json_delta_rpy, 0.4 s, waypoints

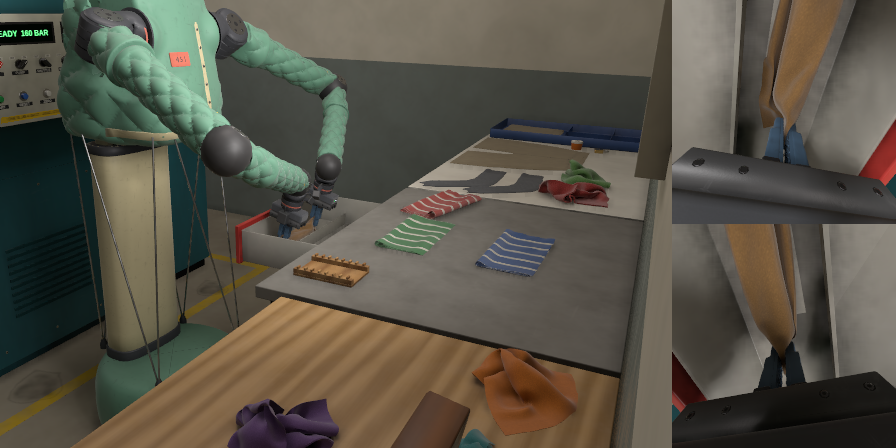R 401 118 687, -26 -2 -97, 96 5 -26, 7. L 387 327 689, -25 -2 -97, -97 -5 25, 4. Base. Camera 1506 -1450 1393, -48 82 -32, 86 51 2

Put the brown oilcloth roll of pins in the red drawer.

{"right": {"position": {"x": -3.4, "y": -1.0, "z": -7.6}, "rotation": {"roll": 0.1, "pitch": 0.6, "yaw": 0.0}, "grip": 0.05}, "left": {"position": {"x": -3.4, "y": -1.2, "z": -8.2}, "rotation": {"roll": -0.3, "pitch": 1.0, "yaw": 0.0}, "grip": 0.02}}
